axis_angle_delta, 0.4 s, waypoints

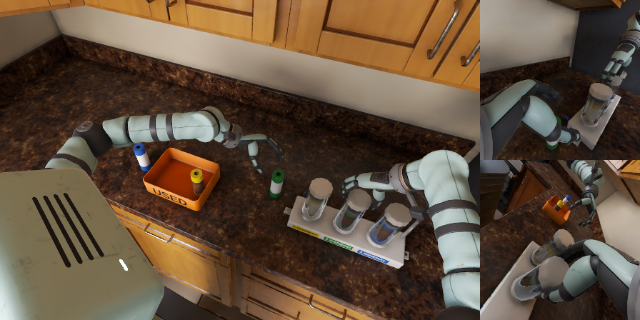R 549 -306 175, 0 0 -100, 11 99 0, 53, tips 12 6 104, 19 72 105, 3 72 106. L 545 -67 186, -28 -71 -64, -93 37 0, 56, tips 12 -5 104, 18 -73 105, 3 -73 105. Base. Camera 78 -210 777, 57 29 -77, 46 -89 1

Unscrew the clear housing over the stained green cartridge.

right position: 0.0 0.0 -0.2; rotation: -0.01 0.01 -1.00 38.6; gripper: 6.2; thumb: 0.1 -0.5 0.0; index: 0.0 0.5 0.0; middle: 0.0 0.5 0.0
left position: -0.1 0.0 0.0; gripper: 5.5; thumb: 0.0 0.0 0.0; index: 0.0 0.0 0.0; middle: 0.0 0.0 0.0
base: 0.0 0.0 0.0
